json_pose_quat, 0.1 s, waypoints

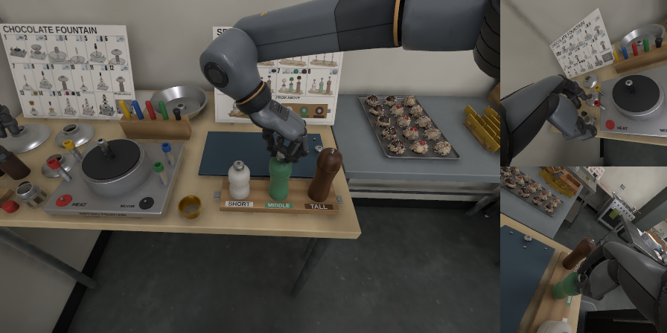R 491 -70 1027, 0 0 -100, -25 -97 0, 16, tips 17 30 124, 25 62 125, 6 63 124, -14 43 56. L 443 444 1106, 0 1 -100, -89 -46 0, 56, tips 17 -10 124, 27 -83 125, 6 -83 124, -13 -40 66. Base. Head 0 49. Camera 128 0 1393, 66 0 -75, 0 -100 0
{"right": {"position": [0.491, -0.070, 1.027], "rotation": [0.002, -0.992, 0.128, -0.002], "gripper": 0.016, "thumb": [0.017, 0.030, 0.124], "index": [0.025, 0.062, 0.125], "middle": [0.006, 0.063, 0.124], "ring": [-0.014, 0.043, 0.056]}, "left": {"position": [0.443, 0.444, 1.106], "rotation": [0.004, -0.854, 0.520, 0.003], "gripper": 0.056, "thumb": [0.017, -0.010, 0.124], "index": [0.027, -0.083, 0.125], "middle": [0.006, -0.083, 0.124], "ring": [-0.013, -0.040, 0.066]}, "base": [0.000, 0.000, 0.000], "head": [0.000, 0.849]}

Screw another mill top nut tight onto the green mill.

{"right": {"position": [0.490, -0.071, 1.027], "rotation": [0.004, -0.992, 0.127, -0.002], "gripper": 0.002, "thumb": [0.020, 0.047, 0.119], "index": [0.024, 0.053, 0.122], "middle": [0.006, 0.056, 0.122], "ring": [-0.013, 0.043, 0.056]}, "left": {"position": [0.444, 0.445, 1.106], "rotation": [0.001, -0.853, 0.521, -0.001], "gripper": 0.057, "index": [0.027, -0.082, 0.125]}, "base": [0.000, 0.000, 0.001]}
